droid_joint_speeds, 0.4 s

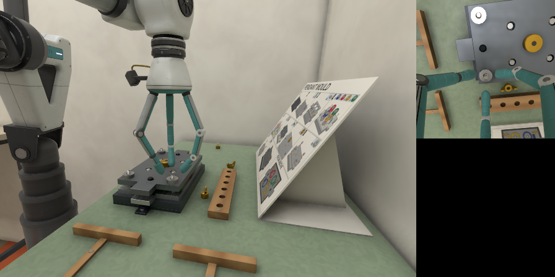R joints 114 69 -102 132 97 -89 24, 470 -286 911, 0 0 -100, 78 62 0, 34, tips 0 -24 199, 21 12 200, -20 12 200. Torso joints 272. Base. Camera 518 -678 1066, 6 97 -24, 100 -6 2

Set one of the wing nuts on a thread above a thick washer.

[0.01, 0.00, 0.01, -0.01, 0.01, -0.01, 0.00, 0.80, 0.000, 0.000, 0.000, 0.000, 0.000, 0.000, 0.000, 0.000, 0.000, 0.000, 0.000, 0.000, 0.000]
